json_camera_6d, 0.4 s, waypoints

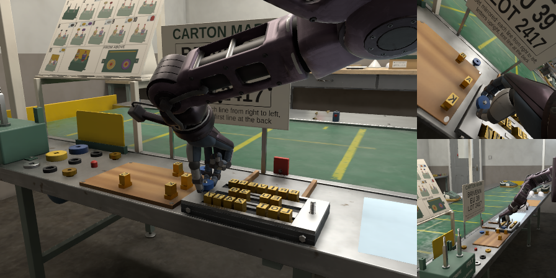R -6 75 578, 1 97 24, 51 -21 84, 22, tips 11 21 105, 20 56 105, 6 56 106, -8 33 49, -18 33 45. Base. Camera 242, -1 -97 -24
{"arm": {"position": [-0.006, 0.075, 0.578], "rotation": [-0.863, -0.119, 0.492, 0.506, -0.214, 0.836], "gripper": 0.022, "thumb": [0.011, 0.021, 0.105], "index": [0.020, 0.056, 0.105], "middle": [0.006, 0.056, 0.106], "ring": [-0.008, 0.033, 0.049], "little": [-0.018, 0.033, 0.045]}, "base": [0.000, 0.000, 0.000]}

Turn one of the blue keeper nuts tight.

{"arm": {"position": [-0.006, 0.074, 0.579], "rotation": [-0.490, -0.206, 0.847, 0.872, -0.129, 0.472], "gripper": 0.006, "thumb": [0.016, 0.035, 0.101], "index": [0.019, 0.050, 0.103], "middle": [0.005, 0.049, 0.103], "ring": [-0.008, 0.034, 0.048], "little": [-0.018, 0.034, 0.044]}, "base": [0.000, 0.000, 0.000]}
